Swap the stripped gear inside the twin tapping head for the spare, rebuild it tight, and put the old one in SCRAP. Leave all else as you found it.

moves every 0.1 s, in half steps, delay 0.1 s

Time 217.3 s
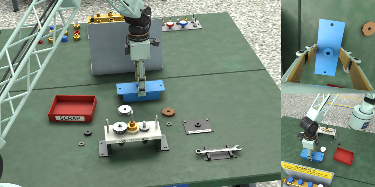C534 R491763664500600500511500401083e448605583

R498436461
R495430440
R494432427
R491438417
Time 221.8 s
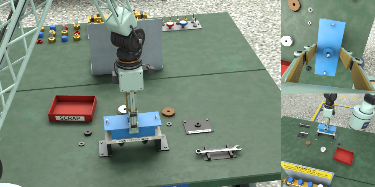C534 R484746580500600500512500401103e447559535

hold
R500494500
R500482500
R500462500
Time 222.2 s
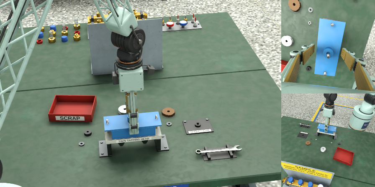C534 R484745580500600500512500401104e447558534

R500444500
R500432500
R500426500
R505432504500492500460
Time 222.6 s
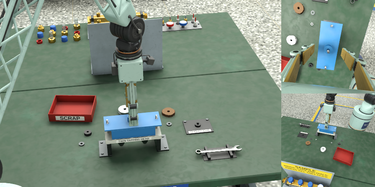C534 R484732580500600501512500401104e440550526

R515446512500476500460
R532470529497466501460
R551500545497464501460
R562524556499462502460
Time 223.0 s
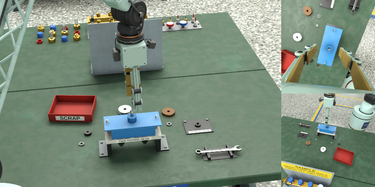C534 R489722584500600500530500405073e440550525

R564540556500462500468
R560548555501464498500
R559556554503462497500
R556562549503462497500
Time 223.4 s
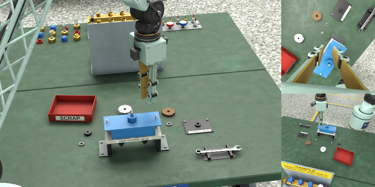C534 R502731596499600499556500417034e452562537

R553566546503462497500
R549570544503464497500
R546576541503464497500
R540580536503462497500
